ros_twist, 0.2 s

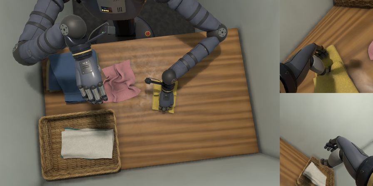R 536 6 482, 48 14 -87, 83 25 50, 40, tips 15 19 124, 21 74 126, 4 74 126, -12 75 122, -27 76 109. L 536 257 20, -1 0 -100, -100 2 1, 41, tips 15 -19 124, 22 -75 124, 4 -75 124, -13 -73 122, -28 -75 110. Base. Camera 604 134 1169, -10 0 -100, -2 100 0

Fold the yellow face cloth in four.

right_twist: {linear: {x: 0.000, y: 0.000, z: 0.000}, angular: {x: 0.00, y: 0.00, z: 0.00}}
right_gripper: {position: 0.040}
right_thumb: {thumb_x: 0.000, thumb_y: 0.000, thumb_z: 0.000}
right_index: {index_x: 0.000, index_y: 0.000, index_z: 0.000}
right_middle: {middle_x: 0.000, middle_y: 0.000, middle_z: 0.000}
right_ring: {ring_x: 0.000, ring_y: 0.000, ring_z: 0.000}
right_little: {little_x: 0.000, little_y: 0.000, little_z: 0.000}
left_twist: {linear: {x: 0.013, y: -0.001, z: 0.000}, angular: {x: 0.00, y: 0.00, z: 0.00}}
left_gripper: {position: 0.057}
left_thumb: {thumb_x: 0.003, thumb_y: 0.015, thumb_z: 0.000}
left_index: {index_x: 0.000, index_y: -0.020, index_z: 0.000}
left_middle: {middle_x: -0.001, middle_y: -0.019, middle_z: 0.000}
left_ring: {ring_x: 0.000, ring_y: -0.014, ring_z: 0.000}
left_little: {little_x: 0.000, little_y: -0.014, little_z: 0.000}
cmd_vel: {linear: {x: 0.000, y: 0.000}, angular: {z: 0.00}}
